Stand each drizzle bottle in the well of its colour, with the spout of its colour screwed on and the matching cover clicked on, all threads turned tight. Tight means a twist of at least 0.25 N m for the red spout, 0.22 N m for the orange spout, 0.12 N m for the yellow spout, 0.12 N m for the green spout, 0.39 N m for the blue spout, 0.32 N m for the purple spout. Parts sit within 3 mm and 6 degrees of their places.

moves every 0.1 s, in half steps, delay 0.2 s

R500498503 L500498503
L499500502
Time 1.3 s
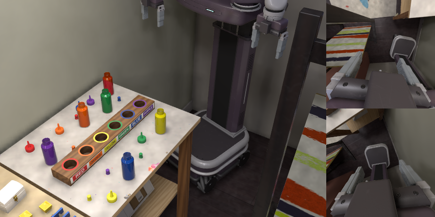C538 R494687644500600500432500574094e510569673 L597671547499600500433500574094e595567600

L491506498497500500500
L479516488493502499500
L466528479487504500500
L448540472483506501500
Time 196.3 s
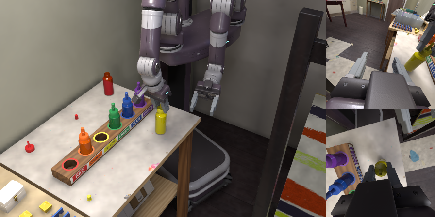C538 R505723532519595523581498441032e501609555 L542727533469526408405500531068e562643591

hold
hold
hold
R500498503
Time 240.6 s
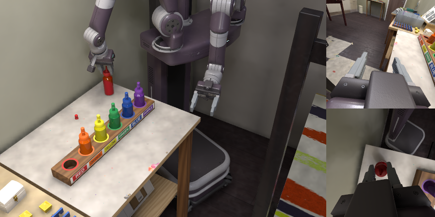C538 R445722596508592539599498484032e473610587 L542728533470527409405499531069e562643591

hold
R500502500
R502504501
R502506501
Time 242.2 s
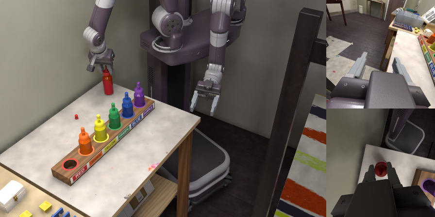C538 R444721596508592539599498484032e473609587 L542728533470527409405499531069e562643591

R500506500
R500508500
hold
hold
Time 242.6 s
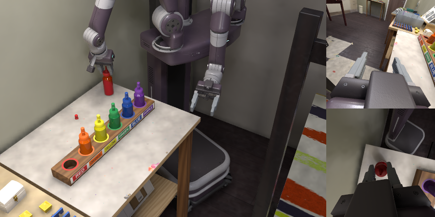C538 R444722596508592539599498484032e472610587 L543728533469527409405499531069e562643591

R500500500
hold
hold
hold
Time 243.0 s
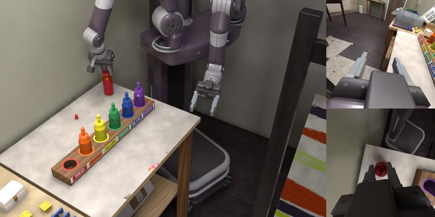C538 R444722596508592539599498484032e472610586 L542728533470527409405499531069e562643591

R502498501
R502498501500500500500
hold
hold
hold
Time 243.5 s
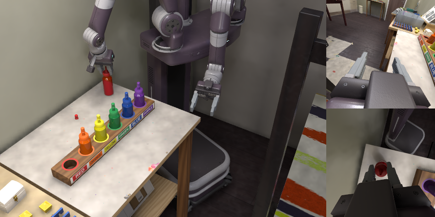C538 R444722596508592539599498484032e473610587 L542728533470527409405499531069e562643591

R502498501500500500514
hold
hold
hold
R502502501497490500500
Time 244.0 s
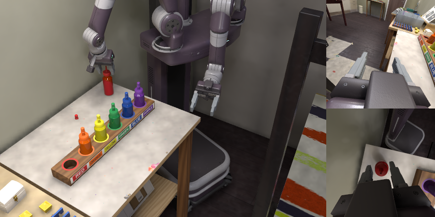C538 R444722596508592539599498484046e473610587 L542728533470527409405499531069e562643591

R500508500492474501500
R498508499486452501500
R498504496477426499500
R501500493474408494500
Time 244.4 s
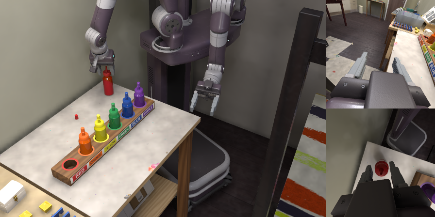C538 R444724596501594535600498505046e475609588 L542728533470527409405499531069e562643591

R502498494474404491500
R501498496478412489500
R500498497485426487500
R501498498489434485500
